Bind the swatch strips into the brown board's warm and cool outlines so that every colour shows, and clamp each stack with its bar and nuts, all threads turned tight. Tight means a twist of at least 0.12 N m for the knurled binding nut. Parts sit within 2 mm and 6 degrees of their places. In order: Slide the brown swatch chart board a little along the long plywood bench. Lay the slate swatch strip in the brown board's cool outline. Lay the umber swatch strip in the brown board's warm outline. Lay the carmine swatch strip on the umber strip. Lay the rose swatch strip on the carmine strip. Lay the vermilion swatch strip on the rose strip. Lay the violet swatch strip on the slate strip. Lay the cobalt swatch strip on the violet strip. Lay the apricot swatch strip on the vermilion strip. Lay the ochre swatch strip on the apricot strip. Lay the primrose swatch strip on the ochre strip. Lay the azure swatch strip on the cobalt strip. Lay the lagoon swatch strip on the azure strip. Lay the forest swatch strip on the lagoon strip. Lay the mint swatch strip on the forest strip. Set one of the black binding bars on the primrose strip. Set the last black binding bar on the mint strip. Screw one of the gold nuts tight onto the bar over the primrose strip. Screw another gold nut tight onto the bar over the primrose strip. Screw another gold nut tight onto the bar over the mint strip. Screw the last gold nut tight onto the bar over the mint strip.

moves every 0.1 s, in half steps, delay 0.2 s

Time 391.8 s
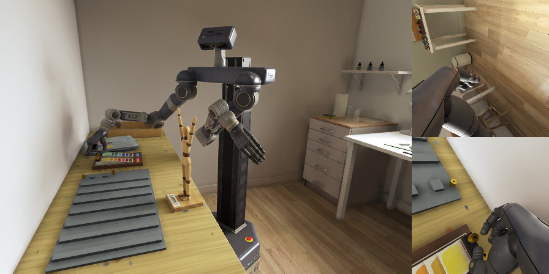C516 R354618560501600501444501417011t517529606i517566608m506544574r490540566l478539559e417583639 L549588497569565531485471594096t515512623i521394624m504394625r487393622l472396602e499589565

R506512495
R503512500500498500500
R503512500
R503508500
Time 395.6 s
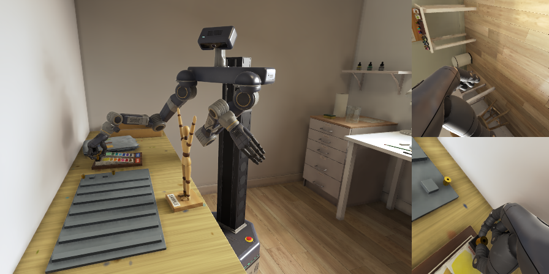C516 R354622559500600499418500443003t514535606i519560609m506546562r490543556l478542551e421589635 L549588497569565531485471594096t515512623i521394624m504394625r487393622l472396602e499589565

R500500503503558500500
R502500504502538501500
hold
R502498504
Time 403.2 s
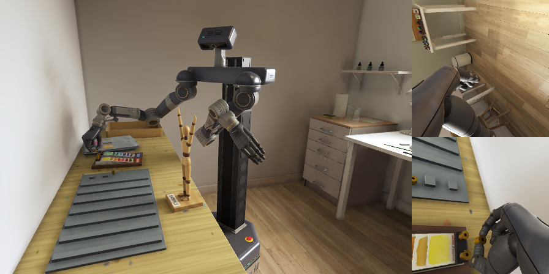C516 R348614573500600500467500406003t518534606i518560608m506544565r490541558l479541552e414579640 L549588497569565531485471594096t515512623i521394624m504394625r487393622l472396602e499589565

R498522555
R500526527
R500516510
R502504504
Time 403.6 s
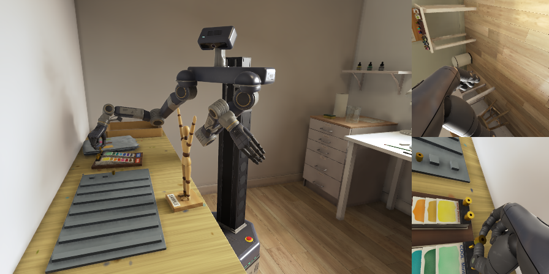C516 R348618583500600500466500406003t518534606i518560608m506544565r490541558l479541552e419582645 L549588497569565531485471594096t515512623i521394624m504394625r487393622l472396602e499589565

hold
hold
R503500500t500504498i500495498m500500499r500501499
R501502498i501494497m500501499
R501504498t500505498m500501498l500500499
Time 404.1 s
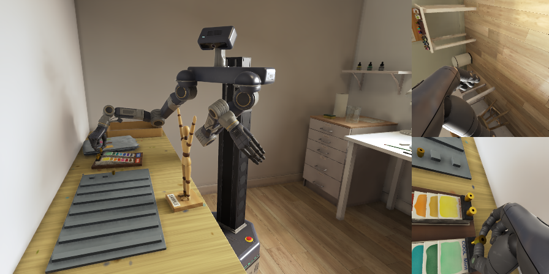C516 R348619583500600500466500406003t518534606i518560608m506544565r490541558l479541552e420582645 L549588497569565531485471594096t515512623i521394624m504394625r487393622l472396602e499589565

R503504500r500501499
R503506500
R503506500
R503504500
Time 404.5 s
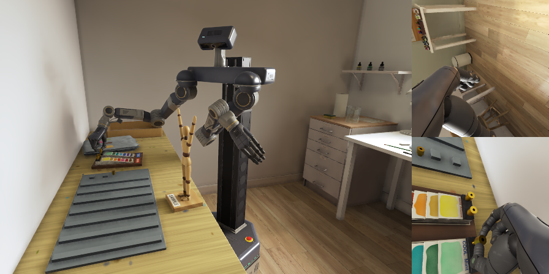C516 R348620583500600500466500406004t518534606i518560607m506545563r490542557l478541551e420583645 L549588496569565531485471594096t515512623i521394624m504394625r487393622l472396602e499589565

R502504501
R502502501
hold
hold
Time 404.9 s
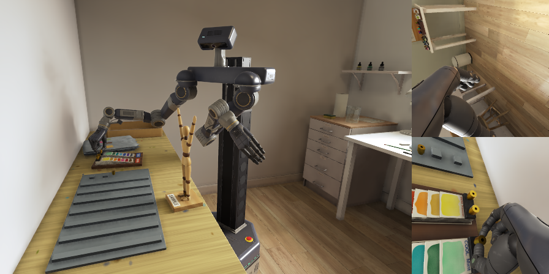C516 R348621583500600500466500406004t517534606i518560607m506545563r490543556l478541551e420583644 L549588497569565531485471594096t515512623i521394624m504394625r487393622l472396602e499589565

R503502502503542500500t501510495i501491495m500499501l500500501
R505502503503584500500t502517491i503485492r500500501
R506500502500600500500t503520488i504482489m500500501
R507500500500602500500t503520488i504481489r500500499
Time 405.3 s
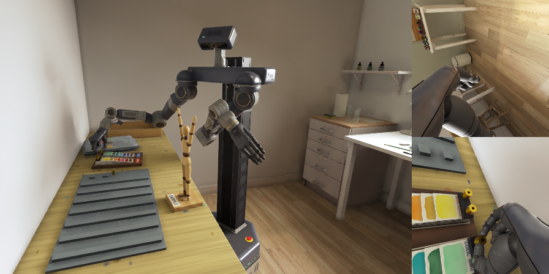C516 R348621583500600501439501421003t518534606i518560607m506544564r490543557l478541552e425587645 L549588496569565531485471594096t515512623i521394624m504394625r487393622l472396602e499589565

R506500499500604500500m500501499l500500499e516530467
R505500496500604500500
R505500496502606501500t502519489i504482489
R505500496502606501500e466496437
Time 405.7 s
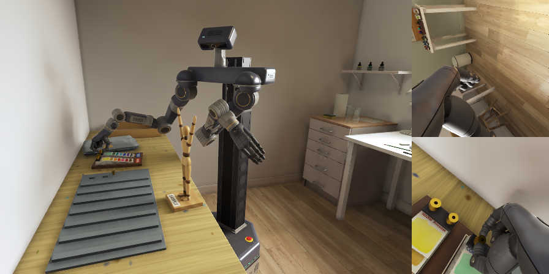C516 R348621584501600500401501485003t519534606i518560607m506545563r490543556l478541551e429594638 L549588497569565531485471595096t515512623i521394624m504394625r487393622l472396602e499589565

R503500495500606500500t501518490i503484490
R502500494500604500500t501515492i503486492
R502500494502570501500t500507497i501494497
R501500496502522501500t501500500i499500500
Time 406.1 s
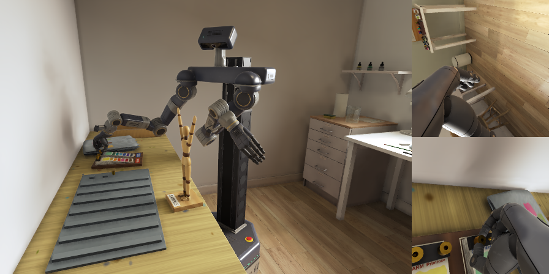C516 R349621583500600500424500565003t517534607i518560608m506545563r490543556l478541551e421592624 L549588497569565531485471594096t515512623i521394624m504394625r487393622l472396602e499589565

R500500497500468500500t502498500i500502500e510504527
R500500500498422499500t502496501i500503500
R500500503498402499500
R502498501500396500500e540510568
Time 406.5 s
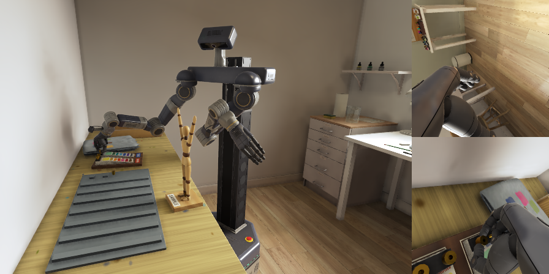C516 R348622583501600500411500545006t518532607i518562608m506545563r490543556l478541551e423593627 L549588496569565531485471594096t515512623i521394624m504394625r487393622l472396602e499589565

R502496501500396500500t500500499m500499504r500500503l500500502
R502496501498396499500t499500499m500498507r500499504l501499503
R500498500497398500500i500501500m500498507r500498507l501498506e496474551
R500498500497400500500t499502500i500498500m500499508r500498508l501498507
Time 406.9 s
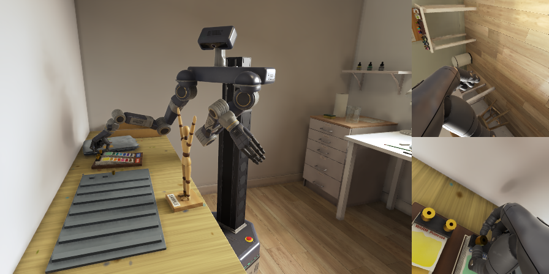C516 R348622583501600501405502469008t518531607i518563608m506544566r490542558l478541553e429593640 L549588497569565531485471594096t515512623i521394624m504394625r487393622l472396602e499589565

R499496502497400500500t500504499i500497499m500500505r500499506
R500496500498400499500t500501500i500499500
R501496498497452500500t500504498i500496498
R503496500499534502500t501510495i502489495m500500498r500500498l501501498
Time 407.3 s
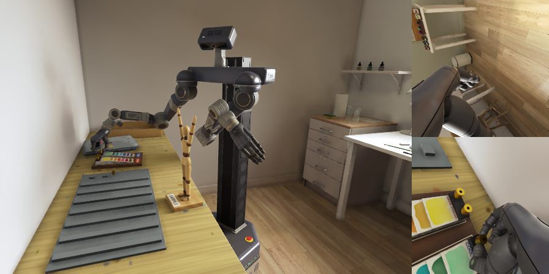C516 R348622583501600501456501410005t518533606i518562608m506543574r490540566l478539559e422584646 L549588497569565531485471594096t515512623i521394624m504394625r487393622l472396602e499589565

R506498502500584500500t502518490i504483490m500500497r500500497
R507496500500598500500m500500497l501500497
R506496499500602500500t502514493i503486492m500500497r500500497l500500498e520530472
R505496496502604501500t502512494i503487493m500500497r500500497l500500498
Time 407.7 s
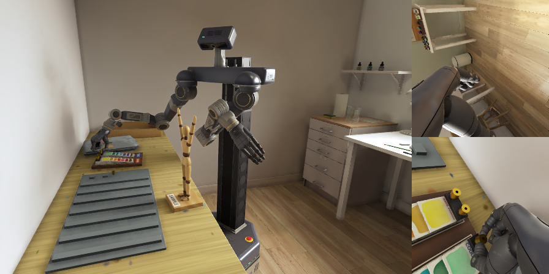C516 R348622583501600500418501442001t517535605i518560607m507543571r490540563l479540557e428590644 L549588497569565531485471594096t515512623i521394624m504394625r487393622l472396602e499589565

R503496495500606503500t502510495i502489494m500500497l500500498
R503496495500606503500t502509496i502490495m500500497r500500497l501501498e469502436
R502496497502606501500t502507497i499492496m500500497l500501498
R501496498502606501500t502505498i501493497m500500497r500501497l500501498
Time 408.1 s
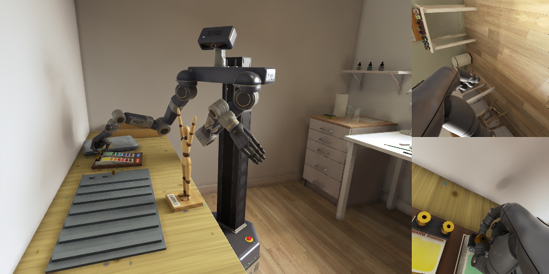C516 R349622583501600499401501517001t517535605i519560607m507543567r490540560l479540555e427594634 L549588497569565531485471594096t515512623i521394624m504394625r487393622l472396602e499589565

R502496497502586501500t501503498i500496498m500500499r500500499l500500499
R501494498502542501500t500501500i500499500m500500502r500500501l500499501
R501496498502490501500t500499500i500502500e496496509
R500496500502440501500t501498500i500503500
